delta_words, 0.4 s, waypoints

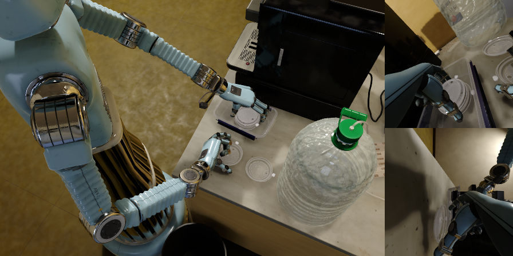R 48 1155 562, 74 67 1, 2 -4 100, 73, tips 16 23 127, 16 155 128, 7 69 81, -9 63 73, -21 61 63. L 126 1147 713, 0 100 0, -98 0 19, 90, tips 19 -38 130, 26 -147 129, 7 -143 130, -10 -63 72, -21 -61 63. Camera 1183, -6 86 50, 100 7 0

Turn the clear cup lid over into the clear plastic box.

R down 8 tipaway 0 close 1t500501500i500500500m500500500r500500500l500499500 L down 8 tipaway 0 close 15t500495501i500502500m500505501r500500500l500500501
